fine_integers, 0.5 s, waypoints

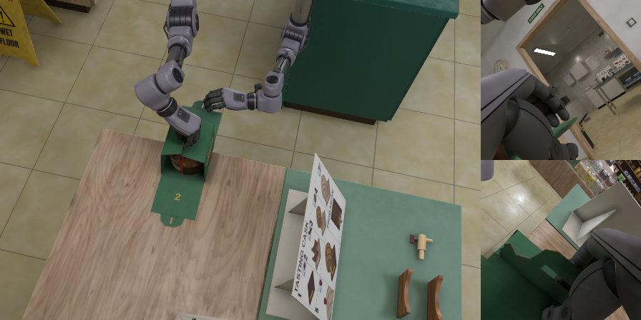R 662 42 171, 15 2 -99, -16 99 0, 12, tips 14 19 125, 20 46 124, 5 46 126, -11 47 122, -28 48 110. L 407 14 3, 28 -72 -64, -23 60 -77, 30, tips 15 -24 125, 22 -69 126, 5 -69 125, -13 -69 122, -33 -70 109. Base. Camera 1381 408 1488, -47 -13 -87, -35 94 5
66249,4190,17107,-2411,29841,155,1203,1438,1938,12460,2034,4648,12433,500,4633,12556,-1077,4722,12160,-2830,4822,10952,40662,1406,335,-5031,26664,-12486,2981,1512,-2436,12454,2244,-6903,12573,500,-6930,12518,-1277,-6938,12182,-3295,-7031,10926,0,0,0

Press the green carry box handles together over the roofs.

66310,3937,15297,-2405,29847,173,1000,1491,2118,12368,2040,4606,12427,500,4455,12463,-1083,4687,12152,-2867,4871,10951,42128,-253,316,-5032,26675,-12466,2992,1518,-2417,12456,2243,-6918,12576,500,-6944,12523,-1321,-6931,12186,-3266,-7072,10922,1,0,0
